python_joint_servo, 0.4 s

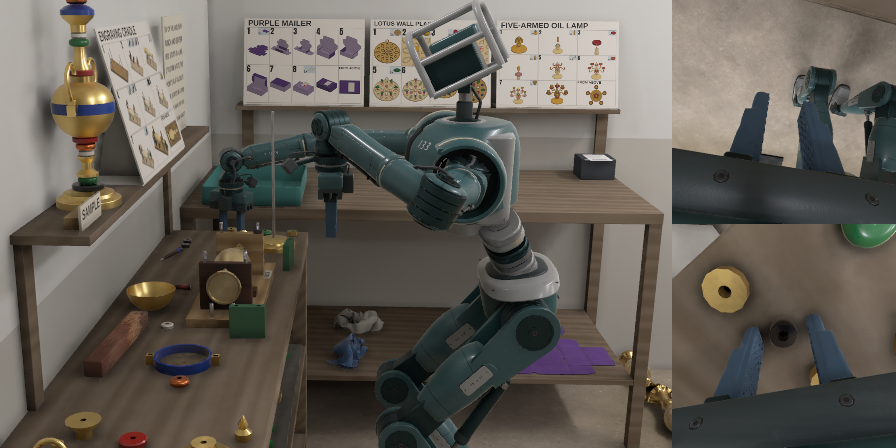R joints 88 31 -100 47 -85 81 127, 615 -315 762, 0 -1 -100, -93 37 0, 38. L joints 108 78 -82 126 -71 109 -129, 320 321 953, -1 0 -100, 0 -100 0, 26. Torso joints 257. Base. Camera 257 2059 1420, 3 -97 -25, -100 -3 1
right.servo_j([1.527, 0.547, -1.737, 0.822, -1.475, 1.410, 2.218])
right.gripper.move(0.038)
left.servo_j([1.876, 1.362, -1.423, 2.191, -1.237, 1.899, -2.252])
left.gripper.move(0.026)
torso.move(0.257)
base.move(0.000, 0.000, 0.000)

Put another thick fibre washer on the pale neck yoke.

right.servo_j([1.526, 0.547, -1.738, 0.822, -1.476, 1.408, 2.219])
right.gripper.move(0.000)
